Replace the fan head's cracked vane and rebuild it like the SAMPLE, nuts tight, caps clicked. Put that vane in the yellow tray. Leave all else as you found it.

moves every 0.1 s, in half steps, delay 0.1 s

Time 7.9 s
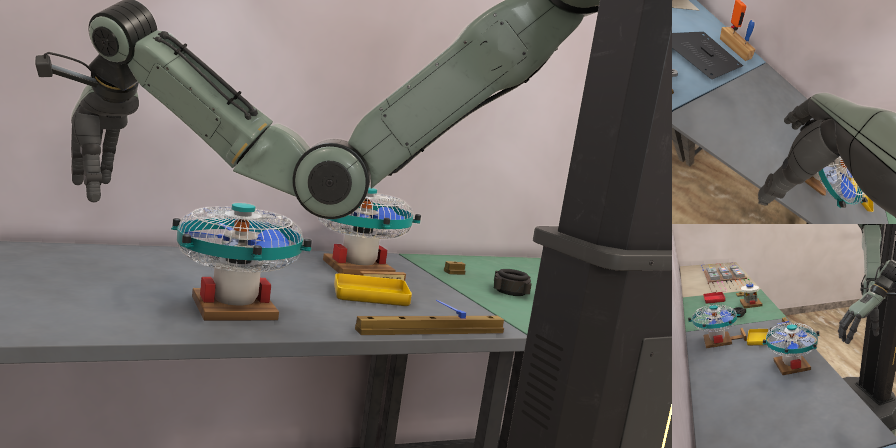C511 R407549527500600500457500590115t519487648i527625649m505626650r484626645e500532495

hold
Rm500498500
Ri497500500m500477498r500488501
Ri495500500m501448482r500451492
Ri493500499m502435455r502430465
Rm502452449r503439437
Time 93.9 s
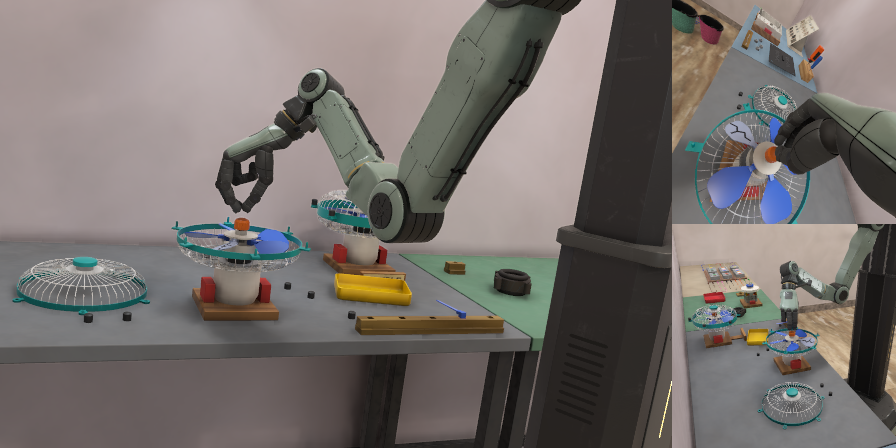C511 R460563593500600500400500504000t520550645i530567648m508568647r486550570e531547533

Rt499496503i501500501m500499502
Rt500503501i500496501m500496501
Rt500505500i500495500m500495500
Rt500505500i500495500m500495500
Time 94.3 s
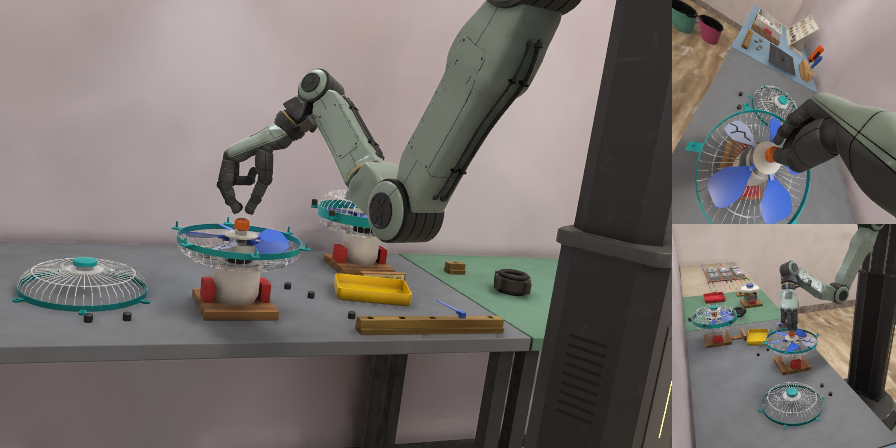C511 R461563593500600500400500504005t519544649i531568650m508568650r486549580e531547533

R500500500500502500500t500498500i500502500m500502500
R500500500500510500500t500493500i500507500m500508500
R500500500500518500500t500489500i500511500m500512500
R499500498500524500500t500488500i500512500m500512500
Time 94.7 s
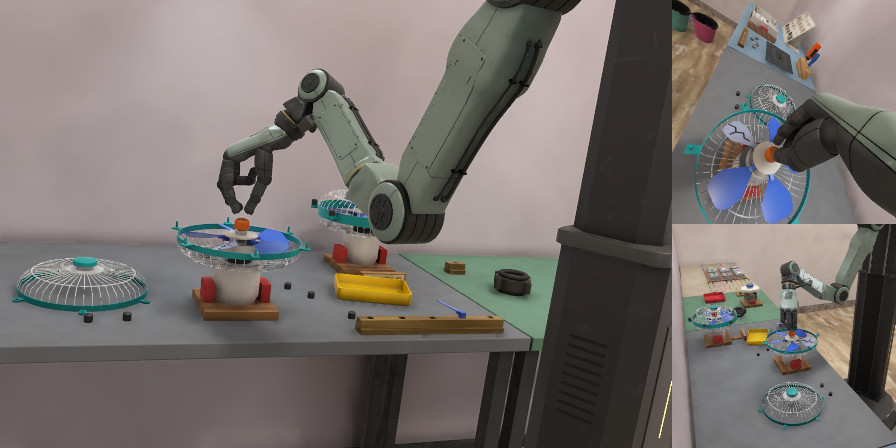C511 R461563593500600500400500509008t519543649i531569650m508570650r486549580e531547532

R499500498500526500500t500488500i500512500m500511500
R500500500500528500500t500488500i500512500m500511500
R500502500500526500500t500490500i500510500m500510500
R502510499500518500500
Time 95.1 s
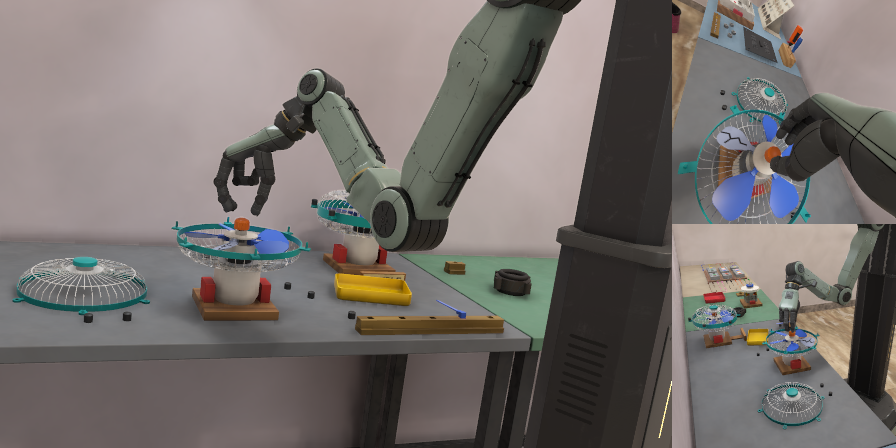C511 R460563593500600500404500529036t519529649i531584650m508584650r486549580e532549528

R502518499500514500500m500503500
R500524500502512499500
R499526498502510499500
R499522498500510500500
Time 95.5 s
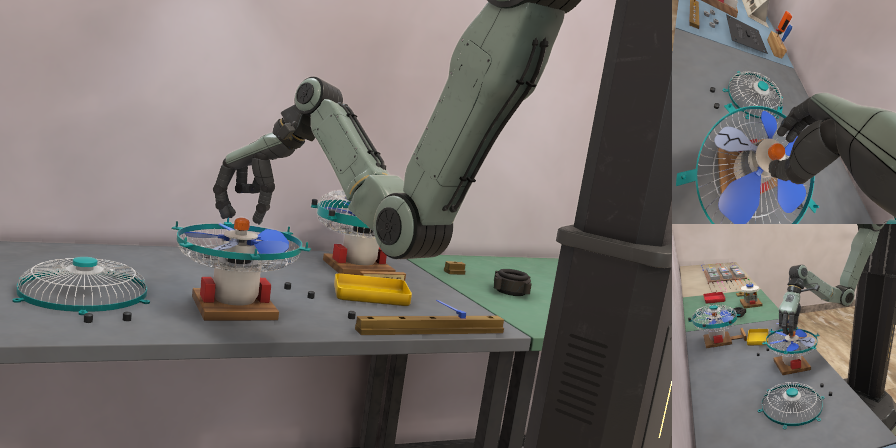C511 R461567593500600500408500539045t519524649i531589650m508589650r486549580e534551525

R500518500500510500500
hold
hold
R500500500
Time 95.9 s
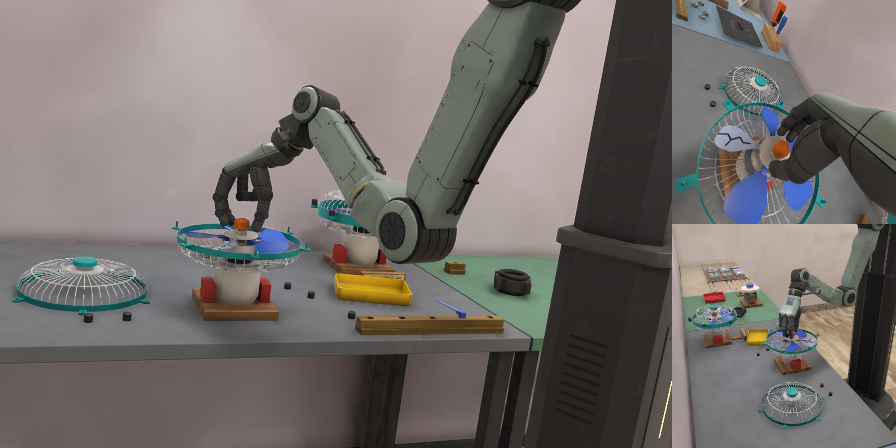C511 R461571593500600500410500544046t519524649i531589650m508589650r486549580e535552522

hold
Rt500498500i500501500m500501500
Rt500495500i500504500m500505500
Rt500495500i500505500
R495500503
R489500505
R484500508
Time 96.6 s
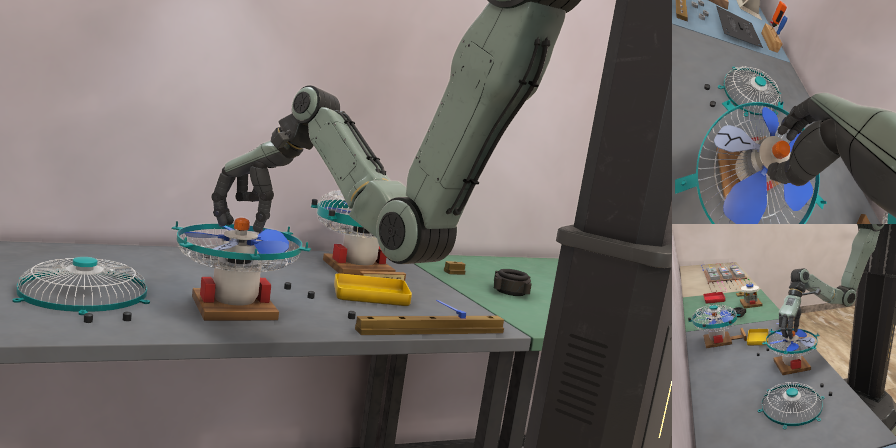C511 R461571593500600500410500544054t519520649i531593650m508593650r486549580e535552522

R483500510
R484500521
R485500529
R483500530
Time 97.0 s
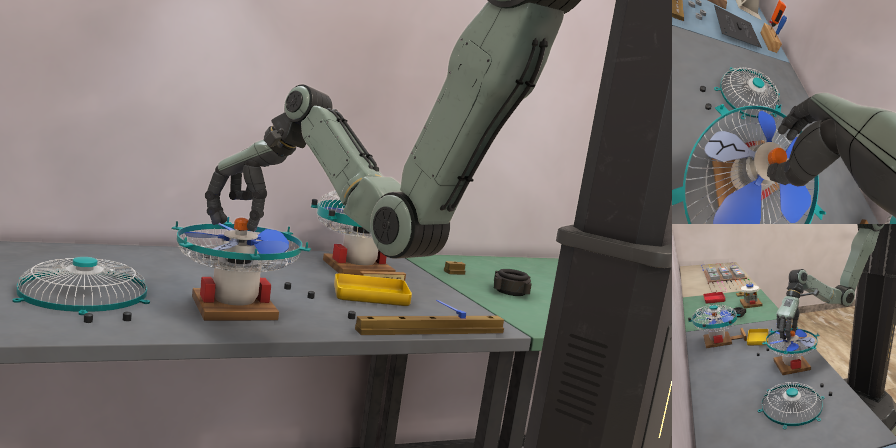C511 R457571596501600500410501544058t519517649i531594650m508594650r486549580e532550525

R478498524
R471498514t501509500
R468500502t504511500
R468500489t507511500
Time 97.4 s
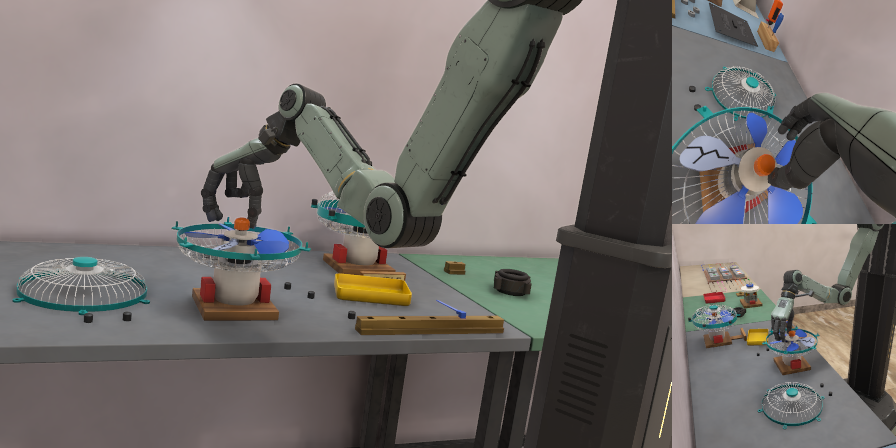C511 R453571602501600500410501544063t514512649i531594650m508594650r486549580e529548529

R473500475t510509500
R485500469t510502500
R501500469t506498500
R512500474t501496500
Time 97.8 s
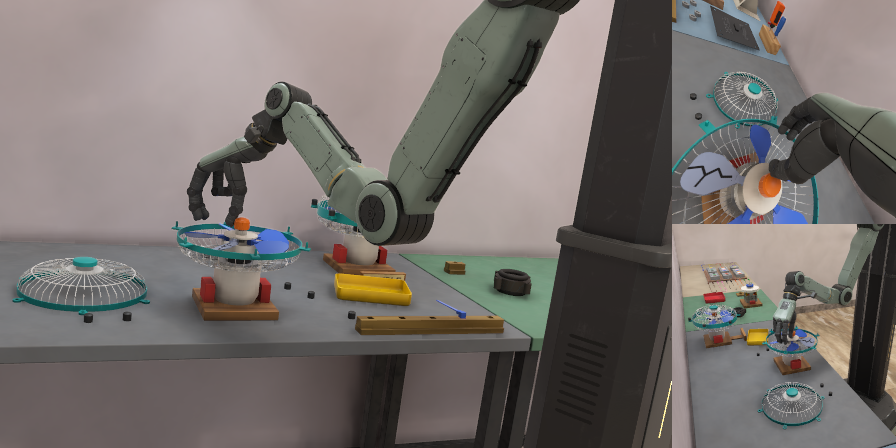C511 R448571599500600500410501544049t520526648i531594650m508594650r486549580e527547528

R517500481t498494501
R523500489t496494501
R528502498t495494501
R525500510t494496500
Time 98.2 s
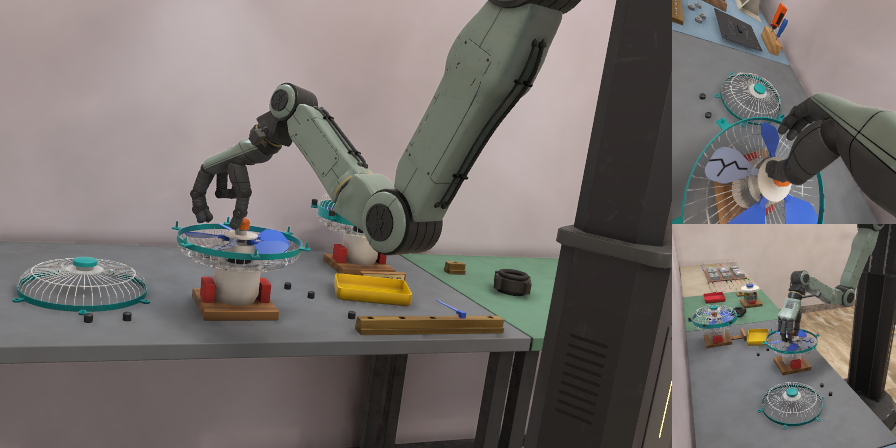C511 R450571594500600500410500544053t524522649i531594650m508594650r486549580e530550524

R522500518
R513500527t495501499
R501500530t496504499
R489500528t498505499
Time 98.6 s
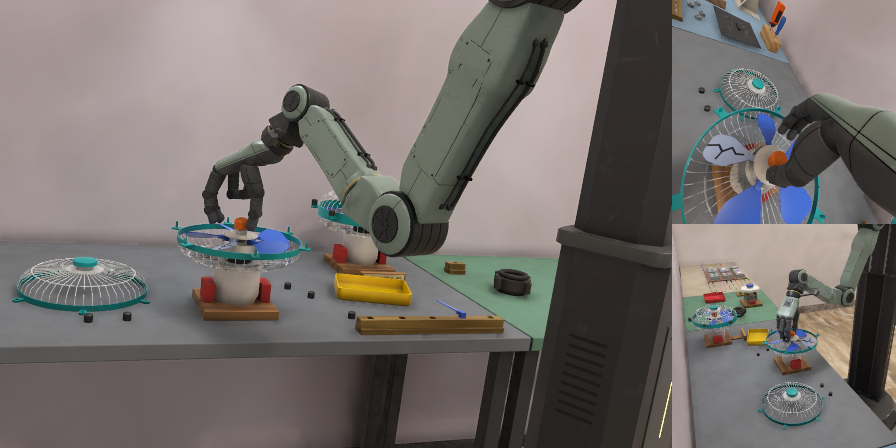C511 R456571596500600500410500544061t518513649i531594650m508594650r486549580e532550525

R481498520t501506500
R475500512t503507500
R471500500t505506500
R472500489t506505500
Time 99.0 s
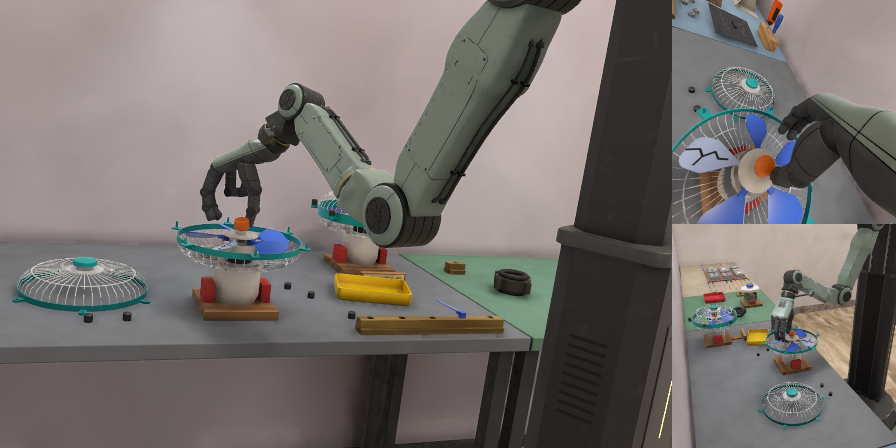C511 R454571601500600500410500544059t514516648i531594650m508594650r486549580e529548530

R476500478t508502501
R485502469t509499501
R497502466t509495501
R511502472t506493501
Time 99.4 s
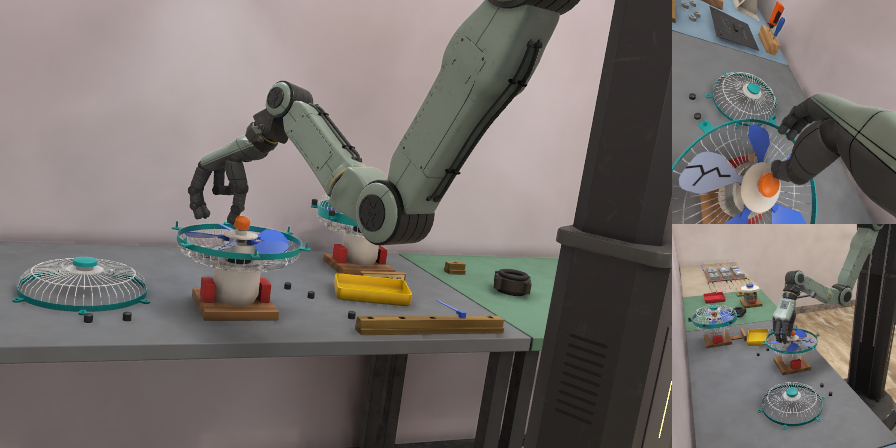C511 R448570598500600500410500544048t519526648i531594650m508594650r486549580e527547529

R519500480t502493501
R523500489t500494501
R529502495t497501500i500498500m500497500
R537500502t495505500i500495500m500495500
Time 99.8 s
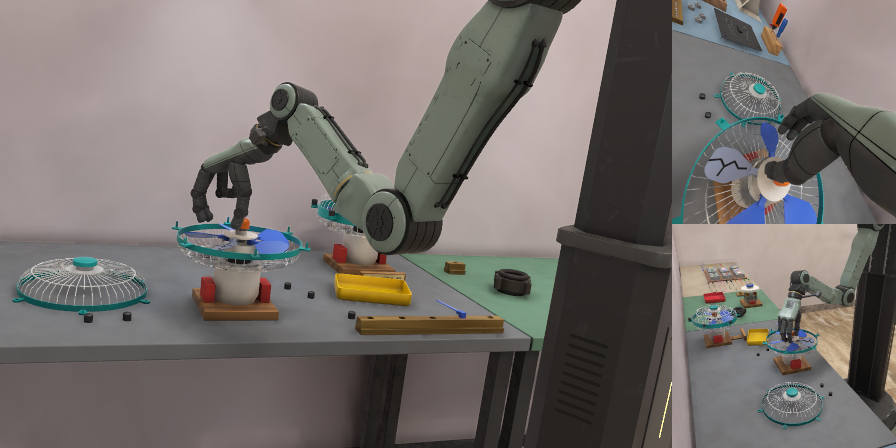C511 R451570594500600500410500544056t525519649i531594650m508594650r486549580e530550525

R540498505t495501500i500495500m500495500
R534496501i500495500m500495500
R524498495t499504499i500498499m500498499r500500499
R512500492t500510498i500497499m500496499r500500497
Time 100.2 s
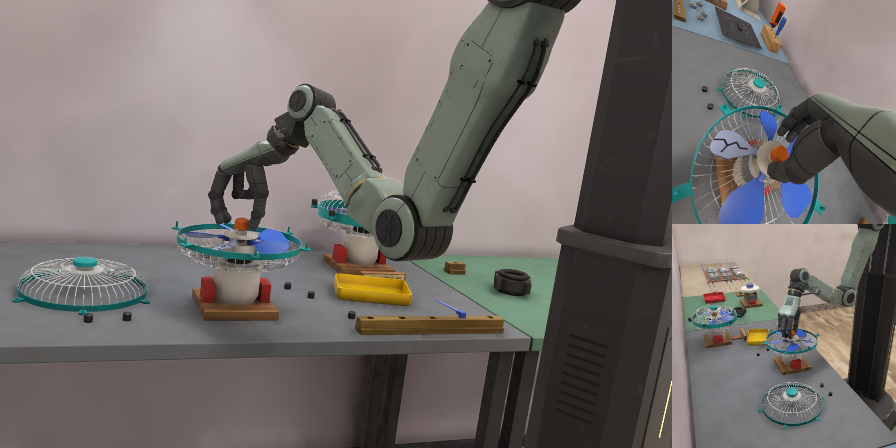C511 R459570594500600500410500544049t520520649i531589650m508588650r486549580e534551523

Rt500502500i500499500m500499500r500499500
Rt500501500r500500501
Rt500503500i500499500m500498500r500500501
R501500502t500501500i500499500m500498500r500500501
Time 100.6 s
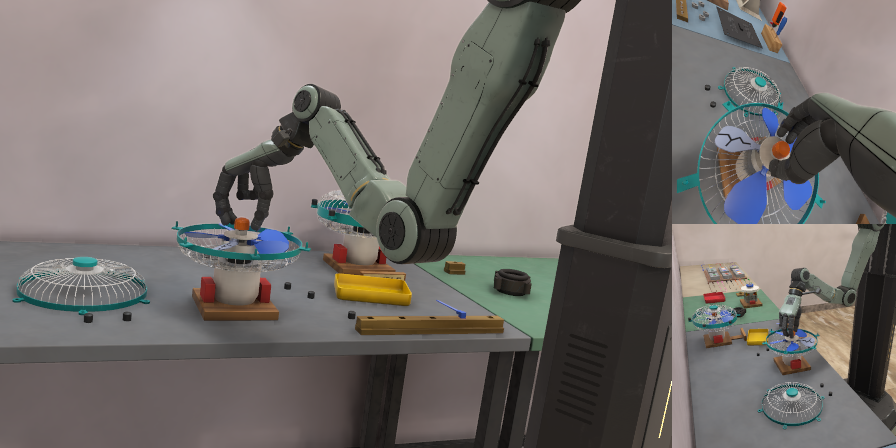C511 R461570593500600500410500544042t520525649i531587650m508586650r486548579e535552522

R501502502t500504500i500496500m500495500
Rt500503500m500496500
Rt500504500i500496500m500495500
R498500501t500504500i500496500m500495500
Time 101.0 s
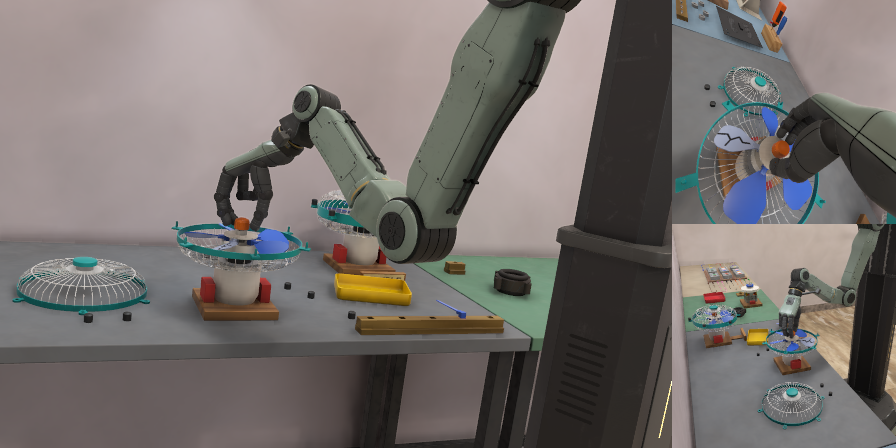C511 R461570593500600500410500544035t520529648i531583650m508582650r486548580e535552522

Ri500496500m500495500
R500500500t500503500i500496500m500495500
Rt500504500i500496500m500495500
Ri500496500m500501500
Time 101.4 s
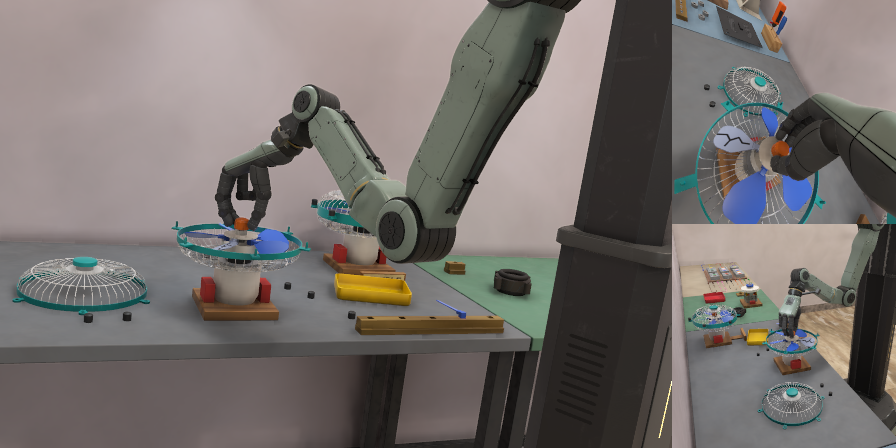C511 R461570593500600500410500544026t520532648i531579650m508576650r486548580e535552522

Rt499499500i500496500m500501500
Ri500496500
R500500500500494500500i500495500
R500500500500466500500t500506499i500498499m500497499r500500499
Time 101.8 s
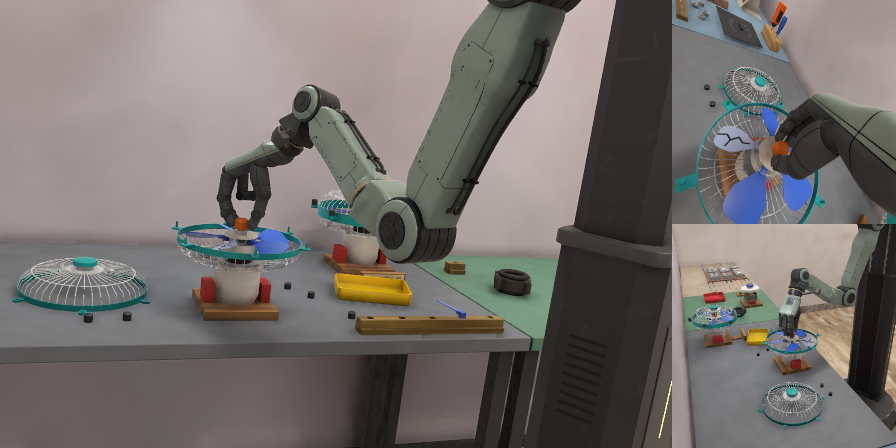C511 R461570593500600500410500544024t519533649i531575650m508577650r486548580e535552522

R501498502500440500500t501512498i499497499m500494498r500500497
R501498502498428501500t501513497i499497498r500500496
R501494502498434501500t501512497i499495498m500493497
R501482502500460500500t501513497i499494498m499492497r500500496
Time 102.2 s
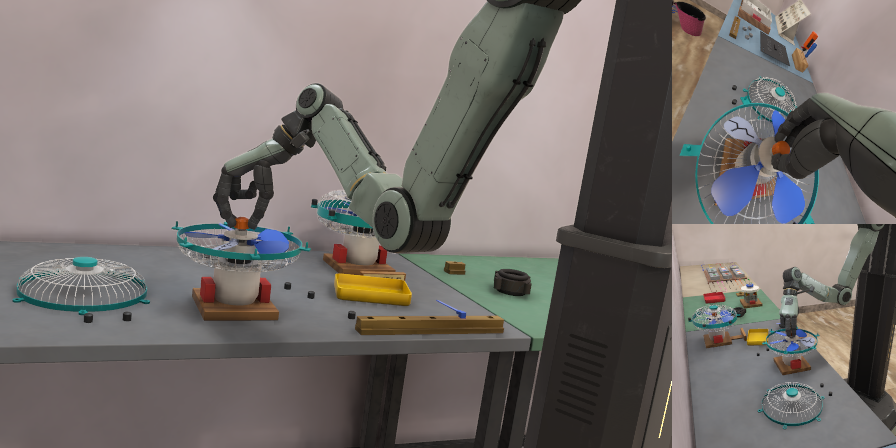C511 R461570593500600500401500515020t520536648i531573650m508576650r486548578e533549530

R500472500t501514496i499493498m499491496
R500470500t501516495i499492498m499490496r500500497
R502474499t500510497i499495498m500493497r500501497
R500486500r500501497
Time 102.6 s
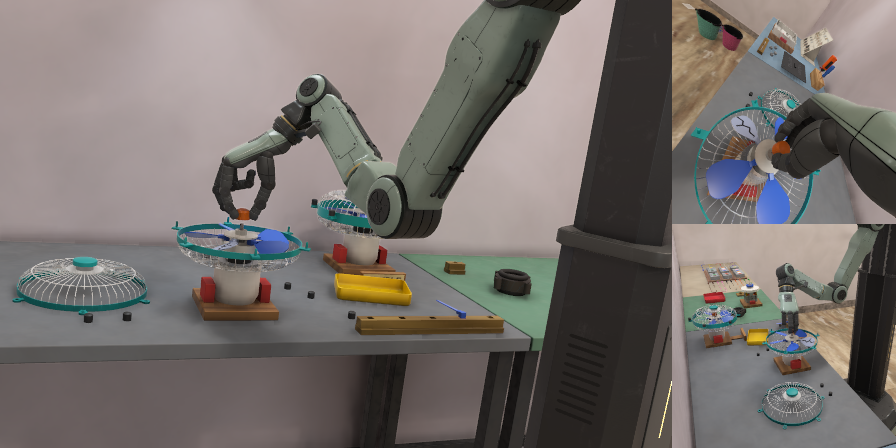C511 R461565593500600500400500490018t520537648i531573649m508576650r486548573e530545535

Ri499496499r500501497
Rt500511497m500494498r500501497
hold
R504496500
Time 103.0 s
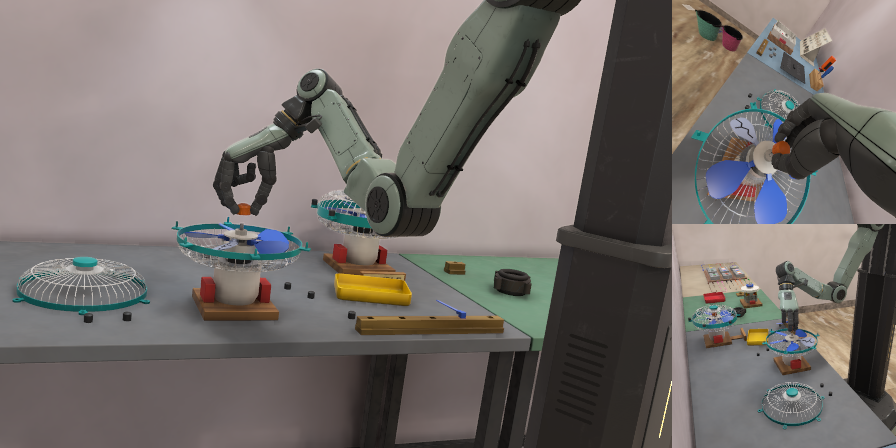C511 R461563594500600500400500490019t520536648i531573649m508576650r486550570e530545536

R515482504500504500500r500502499
R530468512500510500500
R556462520500518500500
R579462526500524500500
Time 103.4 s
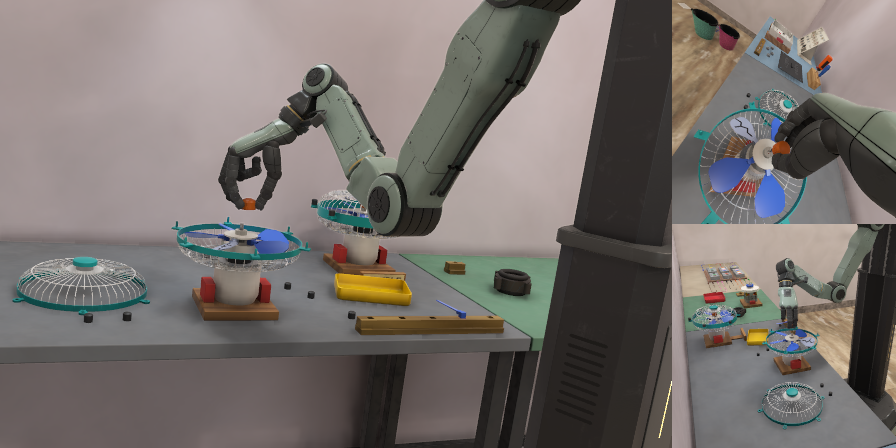C511 R464560595500600500400500494019t519536648i531573649m508576650r486551568e531545537

R594472530500528500500t500512497i499495498m500493497
R600488532499530498500t500513497i499494498m500492497
R597514531499532498500t501515496m500491497
R588540531499532498500t501516495i499494498m500491496
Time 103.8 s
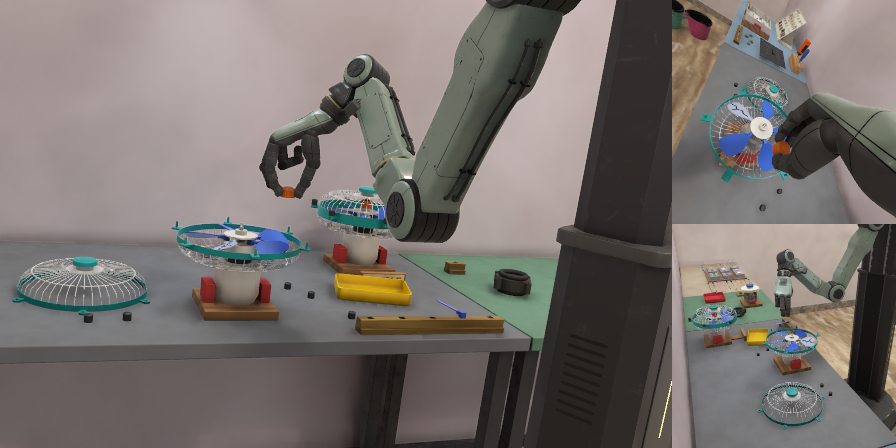C511 R481554600499600501401499511019t519536648i531572649m508576650r486552568e539547537

R574568524499532498500
R558586519502532499500m499490496
R542598513502532499500
R531604509502532499500
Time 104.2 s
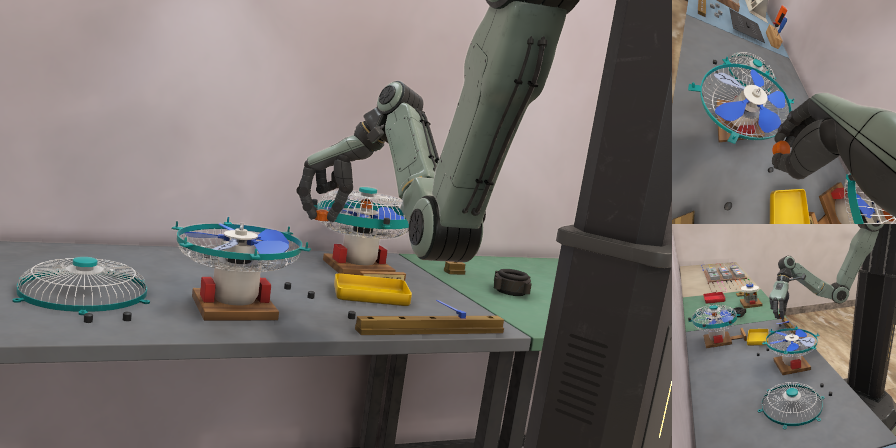C511 R500567607499600500408500538018t519537648i531572649m508576650r486552568e548552527

R520608506502532499500
R513608505502532499500
R508606503504528498500
R504600500504524498500
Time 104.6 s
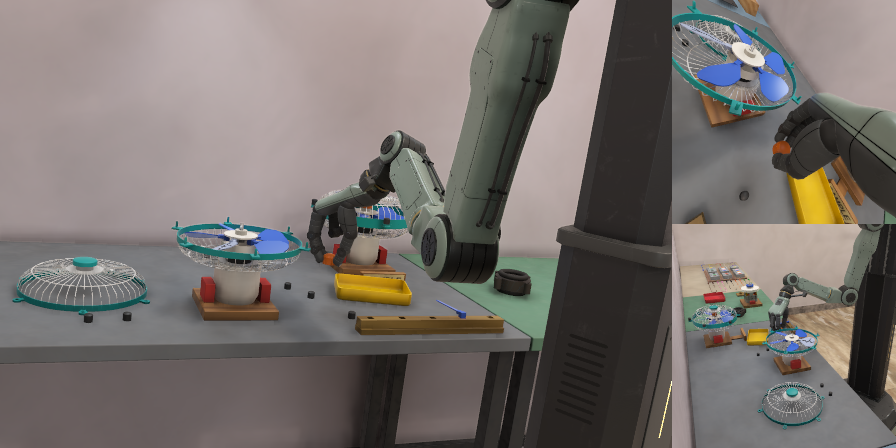C511 R506590609500600500420500560018t519537648i531572649m508576650r486552568e551556514

R502580499502518499500
R499558498502512499500
R499538498502506499500
R499524498
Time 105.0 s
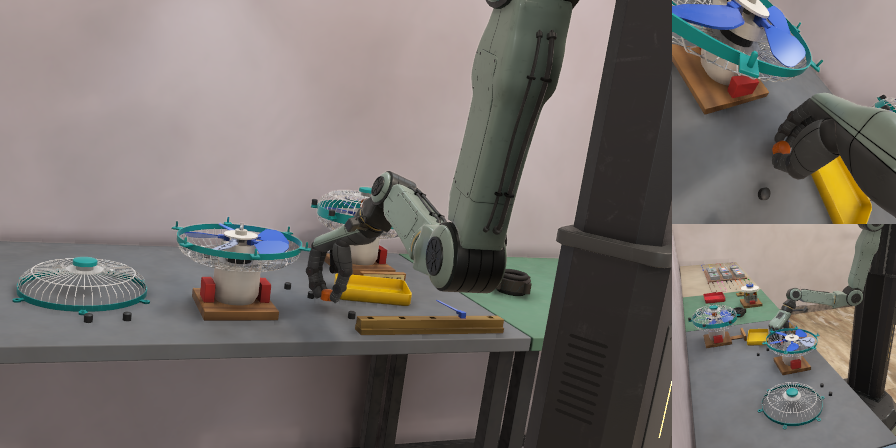C511 R506607609500600500429500571018t519537648i531572649m508576650r486552568e552557508

R500510500t500512497i499495499m500492497
Rt500510498i499496499m500493497
hold
hold
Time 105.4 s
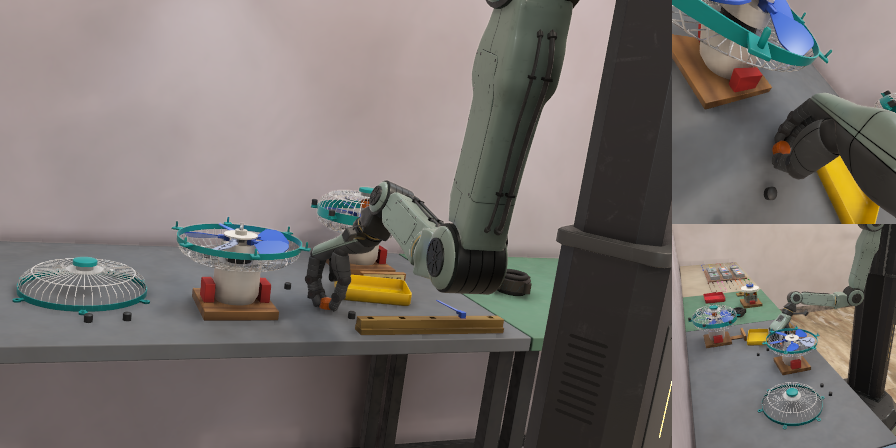C511 R506611609501600501430500571019t519536648i531573650m508576650r486552568e553557507

Rt500507498i500497499m500495498
Rt500502500i500499500m500499500
Rt500499500i500501500m500501500
hold
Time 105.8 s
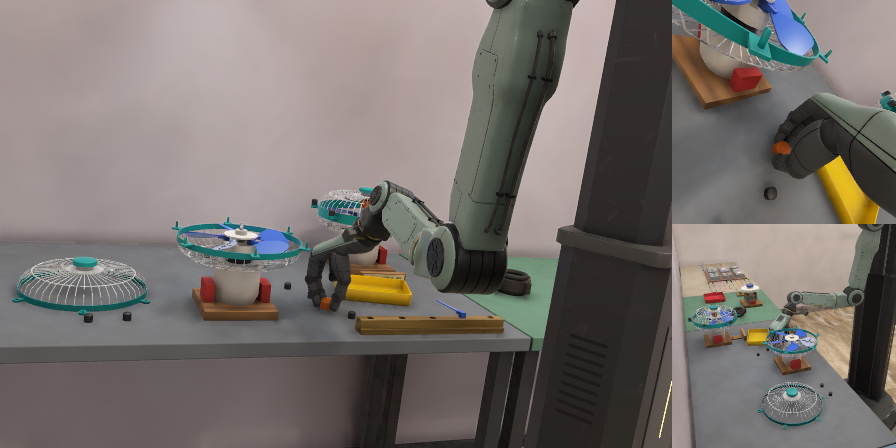C511 R506611609501600501430500571020t519536648i531573649m508576650r486552568e553557507

Ri500501500m500501500
Rt500499500i500502500m500501500
R500498500t500497500i500504500m500503500
R500496500t500492500i500510500m500508500r500498504
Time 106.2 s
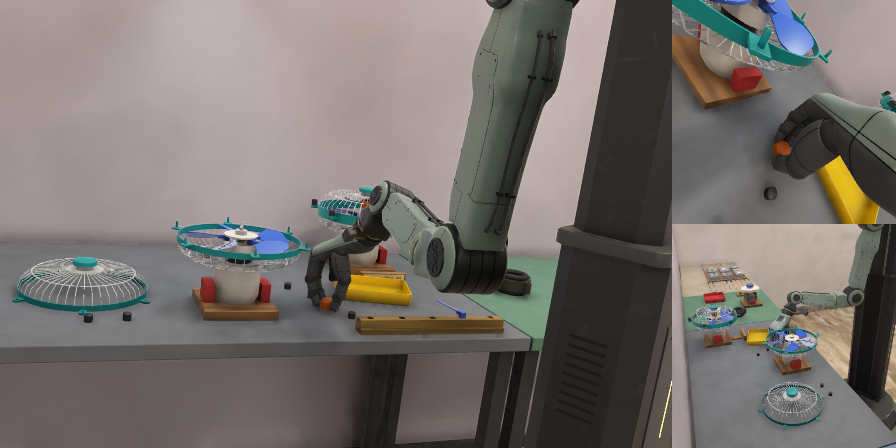C511 R506611609501600501430500571023t519534648i531574650m508578650r486552568e553557507

R500486500t500490500i500512500m500510500r500497507
R500474500i500510500r500497508
R497460499t501496500r500499507
R497454499r500500505
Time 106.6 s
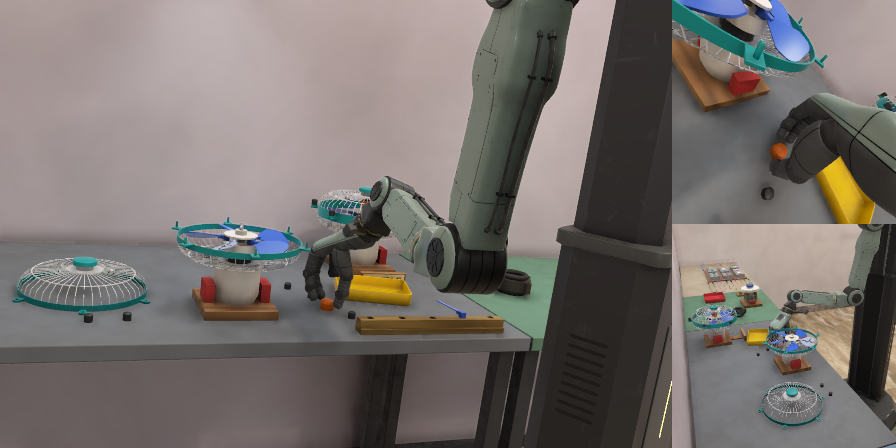C511 R506608609501600501430500571040t519526649i531585650m508586650r486549573e553557507

R497460499
R497472499r500500502
R500486500
R500496500
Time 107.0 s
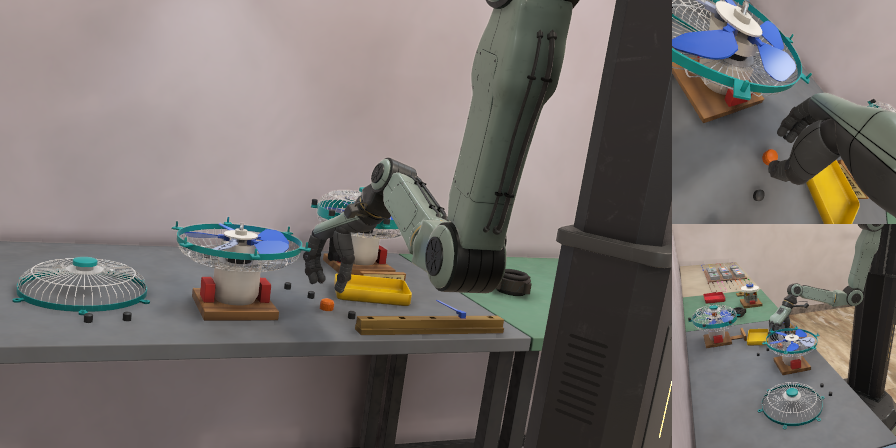C511 R506599608501600501430500571046t520524649i531588650m508589650r486549579e552557508

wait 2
Ri500501500
Rt500496501i499506502m500495497
Rt500485502i496518503m499480485
Rt500473501i494528501m499466461
Rt500469498i493529497m500471451
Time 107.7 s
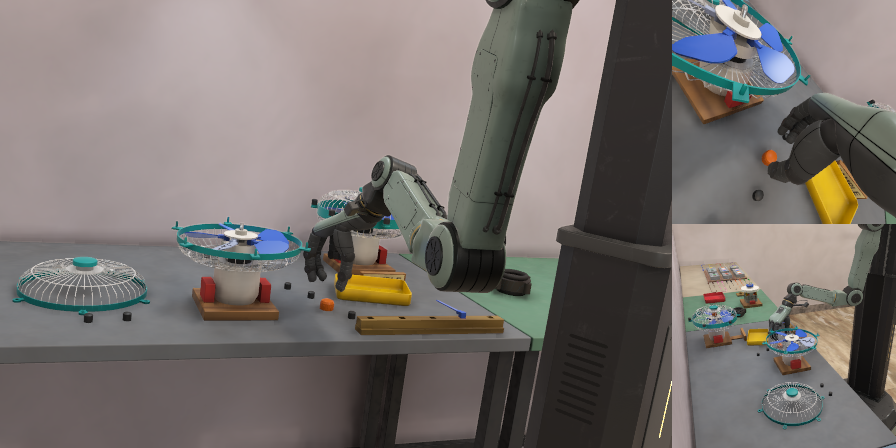C511 R506598608501600501430500571051t519519650i530596652m507581645r486549580e552557508

Rt500477497i492519496m501485458
hold
Rm501500491
hold
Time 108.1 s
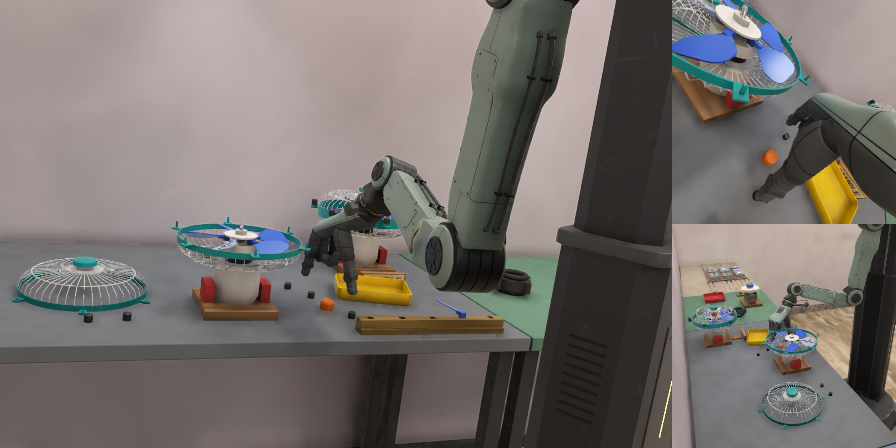C511 R506598608501600501430500571081t519488648i520624649m508552593r486549580e552557508

hold
hold
R495490504t500507501i500497501
R491480509t500510501i500494501
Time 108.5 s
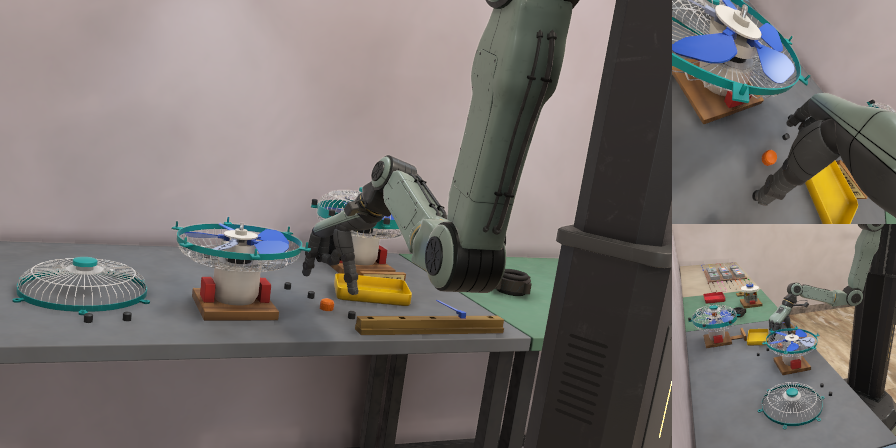C511 R506598608501600501430500571082t519487647i520623649m508553590r486549580e552557508

R485472516t500512501i500491501
R477466522t500511500i500490500
R470460525t500511500i500490499
R466456527t500511500i500490500
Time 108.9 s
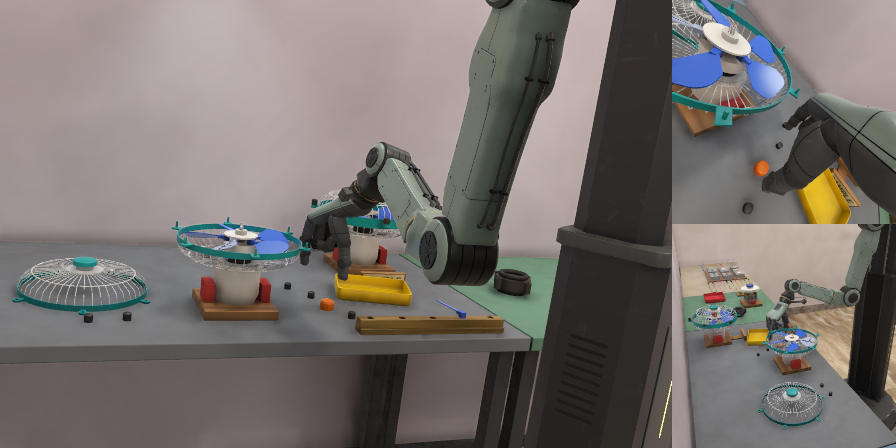C511 R502593612501600501430500571064t520500649i520613650m508553590r486549580e550556513

R461454525t500510496i500490496
R458454524t500511489i500489491
R459454520t501510484i501490485
R457454516i502491484
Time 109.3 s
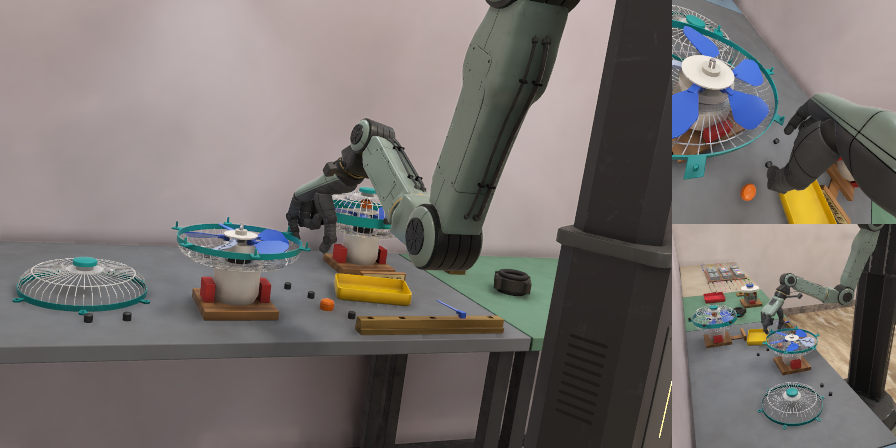C511 R493582618501600501430500571039t520516642i520596644m508553590r486549580e546554522

R455454513500498500500t502506490i502491490
R453454509500494500500t501507494i501496495
R451456499501490502500t501506497i501497499
R450458493499488503500t500502499i500498500
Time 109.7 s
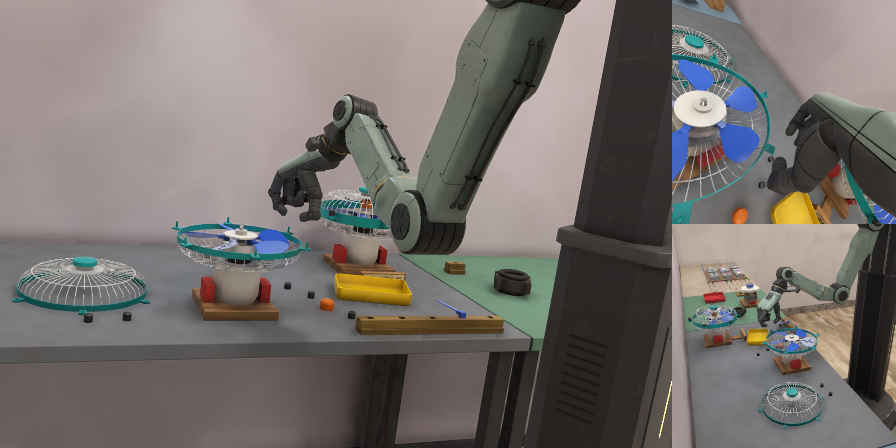C511 R484573620501600501428500570027t522523630i522587631m508553590r486549580e540550530

R450462484498486501500i500498500
R452466474500486500500t501500500
R454472464500486500500t500501499i500498499m500500499
R459480455498484501500t500502500i500499500
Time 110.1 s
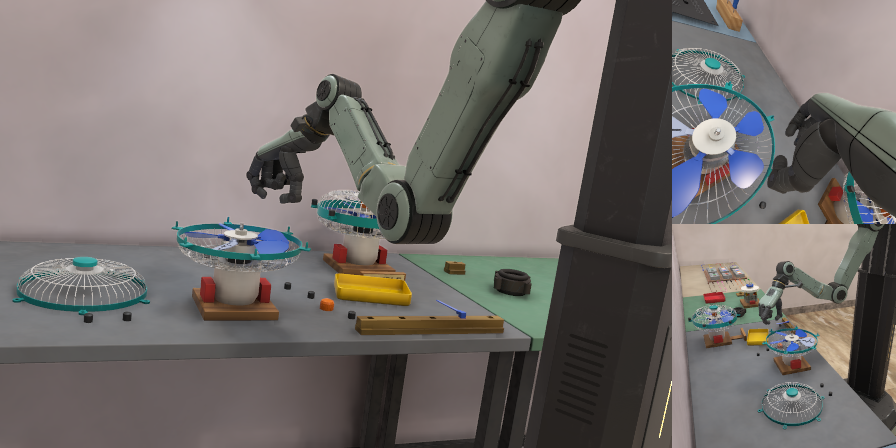C511 R473564617500600501422500562024t522526629i522585631m508553590r486549580e535547534

R464490448498484501500i500501500
R469500444498486501500i500501500
R475510443498488501500
R483518446500488500500
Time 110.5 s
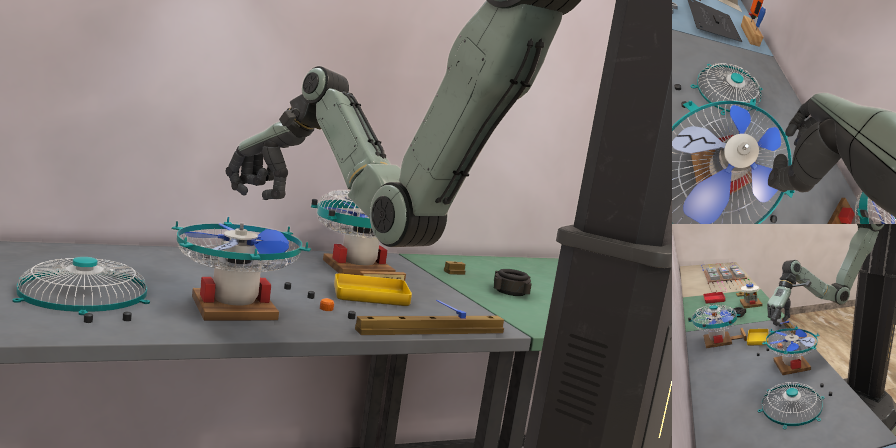C511 R464562604500600500414500552022t522528629i522585630m508553589r486549580e532548531

R488522457500490500500
R492526469498492501500
R496524482498494501500
R498518492
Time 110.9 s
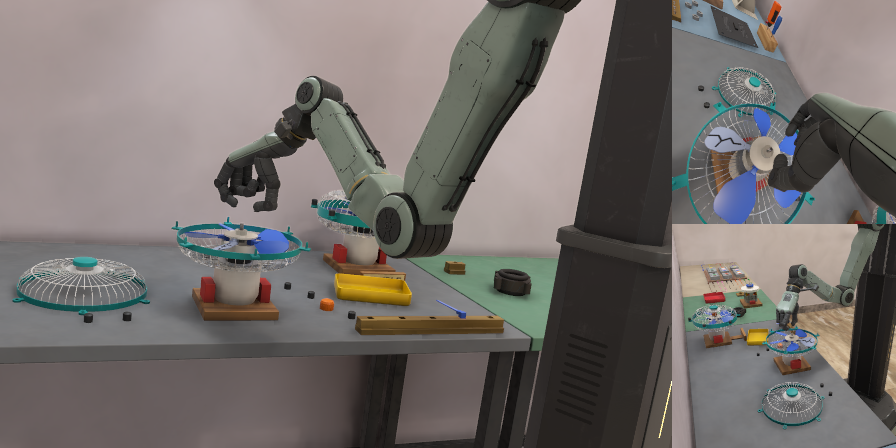C511 R462566596500600500411500546022t522528629i522585630m508553589r486549580e534551525

R499508498
hold
hold
R500512500
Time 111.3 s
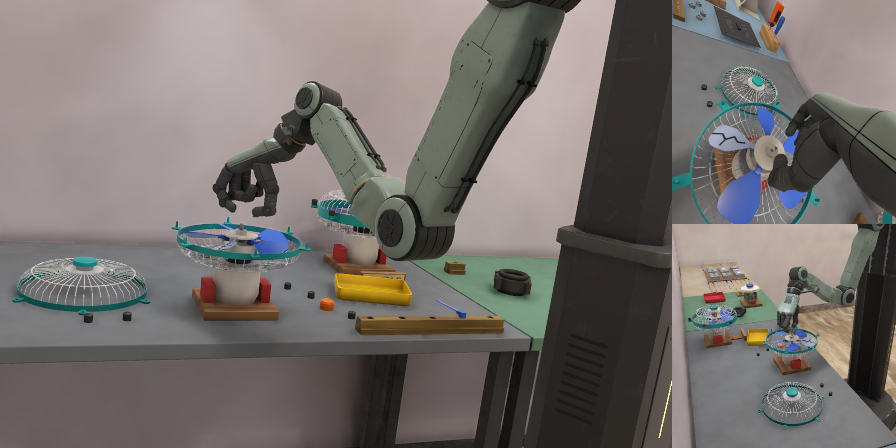C511 R461569595500600500411500545022t522528629i522585630m508553589r486549580e534551524

R499526498
R498532496
R498532496t500502500i500499500
R496528497t500505500i500495500
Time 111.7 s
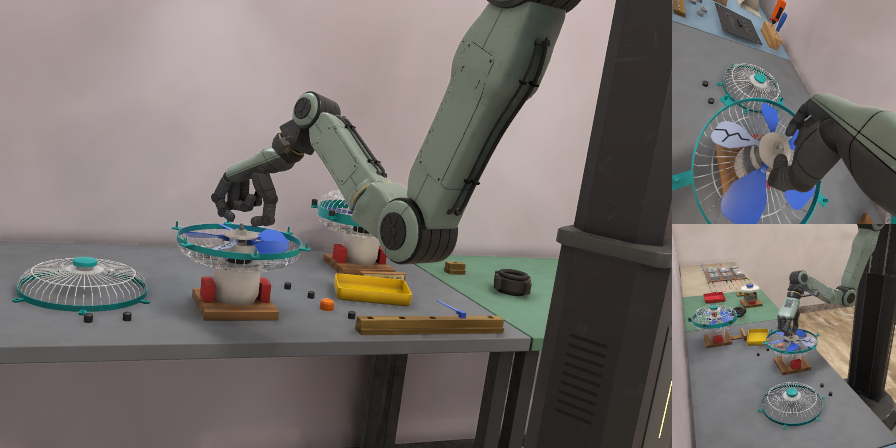C511 R461574595500600500411500545022t522528629i522585630m508553589r486549580e535552522

R499522498
R500512500i501495501
Ri501495501
Rt500501500i501495500
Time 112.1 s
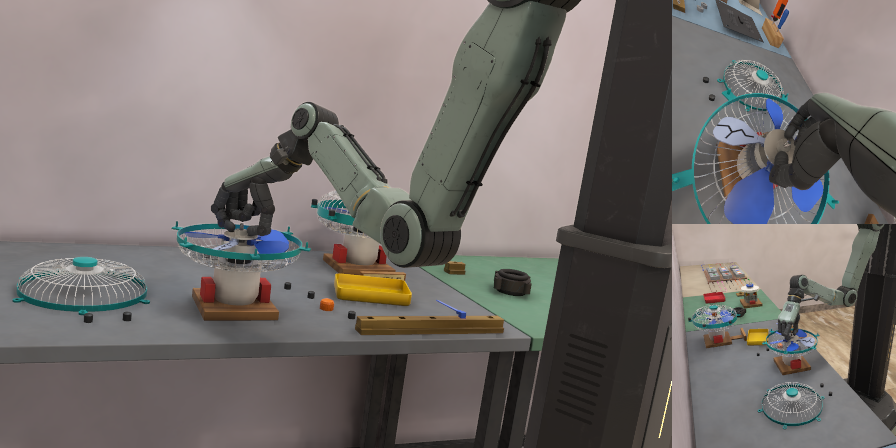C511 R461578594500600500411500545014t522533629i523580631m508553589r486549580e536553520

Rt500502500i500495500
Rt500503500i500494500
Rt500504500i500495500
Rt500504500i500500499
Rt500501498i500498498
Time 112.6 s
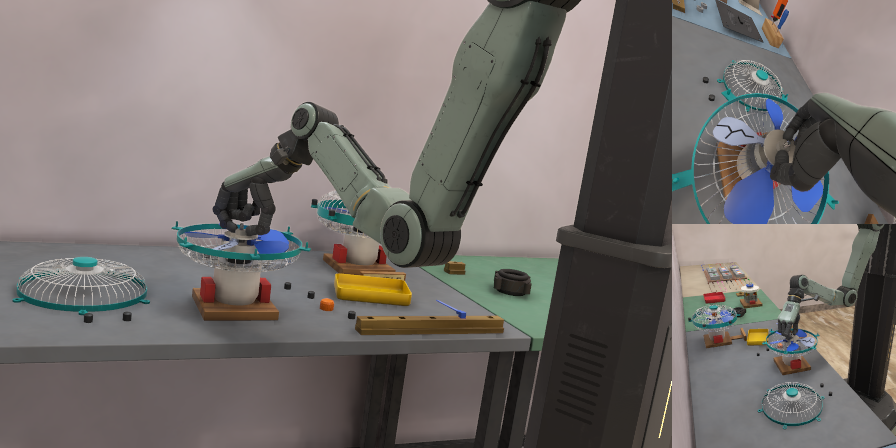C511 R461578594500600500411500545009t522535629i524574631m508553589r486549580e536553520

Rt500503497i501495497m500500497r500500497
Rt501504497i502492497m500500496r500500496
R500498500i501493497
R500486500t501505499i501493498m500500496r500500497
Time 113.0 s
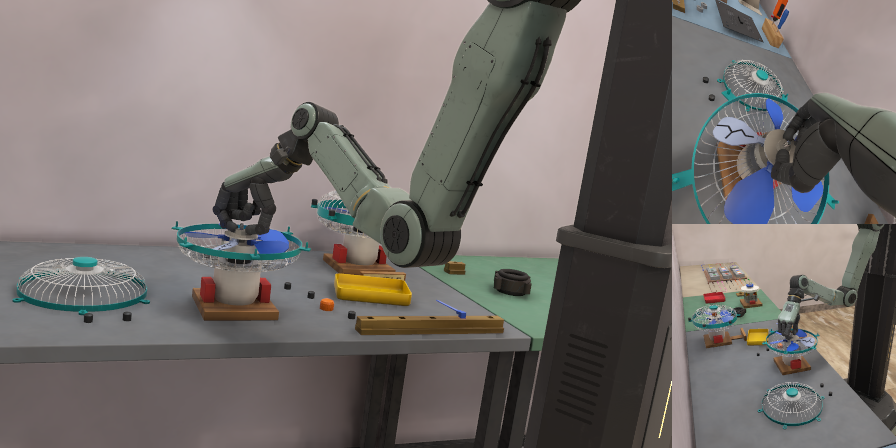C511 R461578594500600500411500545007t522536628i524573630m508553587r486549577e536553520

R502476499m500500496r500500497
R502468499m500500496r500500497
R502466499i501493497m500500496r500501497
R502468499m500500496r500501497
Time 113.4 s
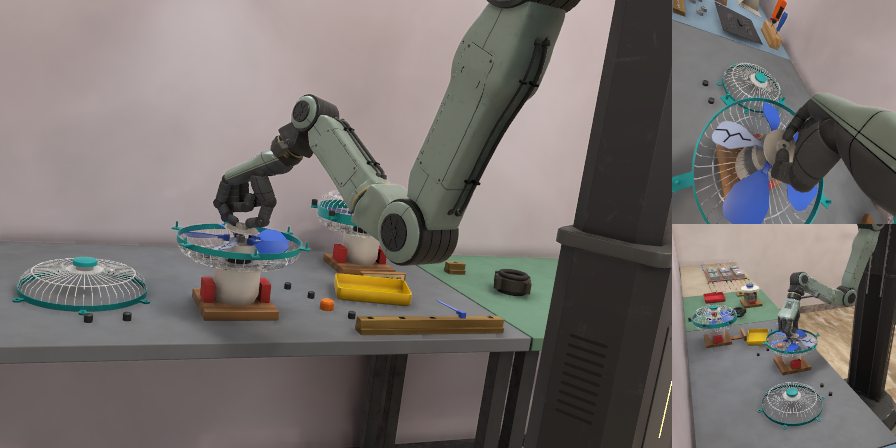C511 R461575594500600500411500545007t523537628i524573631m508553582r486549574e535552522

R500474500
R498486501t500506497m500501497r500501497
hold
hold
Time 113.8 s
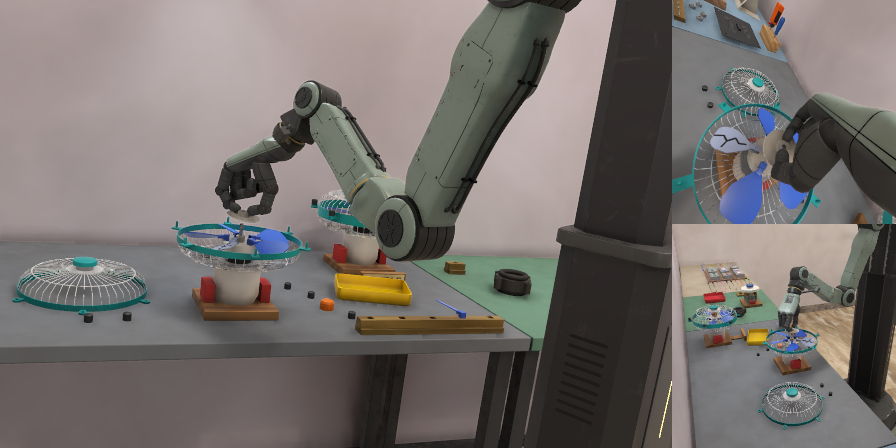C511 R461568594500600500411500545007t522536629i524572631m508553578r486550570e534551524

Rt501506497m500500499r500501498
R504496500
R517490503
R532486507
